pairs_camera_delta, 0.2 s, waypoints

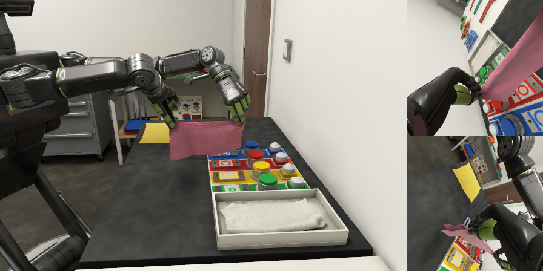R -98 -38 893, 44 81 39, -13 -37 92, 0, tips 15 39 126, 25 50 126, 8 52 127, -10 43 56, -22 42 51. L 116 -50 919, 44 80 41, -14 -39 91, 0, tips 15 -40 125, 24 -53 125, 7 -52 127, -10 -43 55, -22 -42 51. Base. Camera 494, -2 -92 -38

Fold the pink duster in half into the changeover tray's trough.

R: position x=-1 y=-1 z=+1 rotation rx=+0.1 ry=+0.1 rz=+0.4 grip=+1 thumb thumb_x=+1 thumb_y=+16 thumb_z=-5 index index_x=-2 index_y=-6 index_z=-2 middle middle_x=-2 middle_y=-8 middle_z=-4 ring ring_x=+0 ring_y=+0 ring_z=+0 little little_x=+1 little_y=-1 little_z=+1 | L: position x=-1 y=-1 z=+1 rotation rx=-0.1 ry=+0.2 rz=+0.3 thumb thumb_x=+1 thumb_y=-13 thumb_z=-4 index index_x=-1 index_y=+4 index_z=-2 middle middle_x=-1 middle_y=+8 middle_z=-4 ring ring_x=+0 ring_y=+0 ring_z=+0 little little_x=+1 little_y=+1 little_z=+1 | base forward=+4 left=-2 turn_left=+0.0
